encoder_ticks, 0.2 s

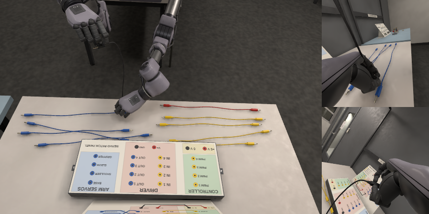R joints 69 -11 83 25 -88 -14, 711 -66 412, 40 35 -85, 69 50 53, 0, tips 17 35 108, 22 55 109, 5 45 62, -12 43 55, -28 40 51. L joints 51 -16 52 38 -74 -32, 666 -56 42, -15 -44 -89, -67 70 -24, 4, tips 14 -37 123, 21 -56 126, 5 -56 126, -11 -49 122, -29 -51 110. Torso joints 354. Base. Camera 1261 97 839, -61 3 -79, -1 100 4
2828,1928,2993,2332,1051,1893,0,17,35,108,22,55,109,5,45,62,-12,43,55,-28,40,51,2623,1869,2635,2476,1209,1681,4,14,-37,123,21,-56,126,5,-56,126,-11,-49,122,-29,-51,110,354,0,0,2048

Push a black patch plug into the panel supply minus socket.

2823,1936,2991,2343,1045,1903,0,19,48,102,21,41,98,5,45,62,-12,43,55,-28,40,51,2625,1879,2652,2483,1198,1680,0,18,-51,118,20,-44,121,5,-48,122,-11,-49,122,-29,-52,110,354,0,0,2048
